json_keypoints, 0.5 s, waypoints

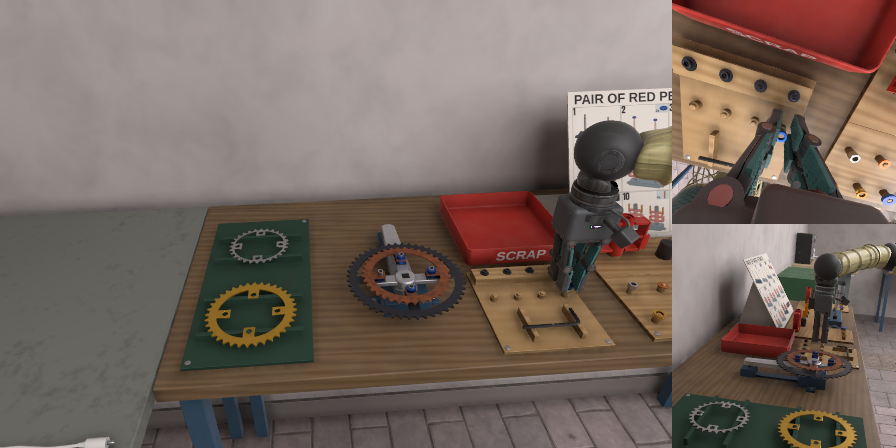R 620 -303 44, 0 0 -100, -18 -98 0, 14. Camera 119 229 558, 81 -20 -55, -25 -97 -2
{"arm": {"points": [619.8, -302.7, 164.0, 622.8, -286.0, 44.0, 616.5, -319.7, 44.0]}}

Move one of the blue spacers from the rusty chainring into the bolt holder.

{"arm": {"points": [619.9, -301.8, 157.5, 621.7, -292.0, 37.5, 618.0, -311.9, 37.6]}}
